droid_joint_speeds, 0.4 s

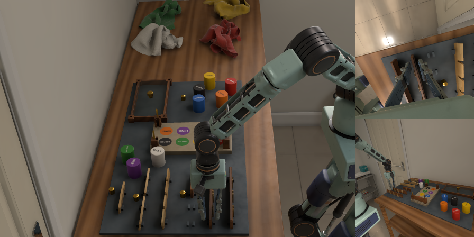R joints -48 44 -32 101 32 45 95, 491 201 53, 0 0 -100, 100 -10 0, 26. Torso joints 388. Base. Camera 548 1333 1261, 1 -80 -60, -100 4 -7

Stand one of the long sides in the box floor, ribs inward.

[0.00, 0.00, 0.00, 0.00, 0.00, 0.00, 0.00, 1.00, 0.000, 0.000, 0.000, 0.000]
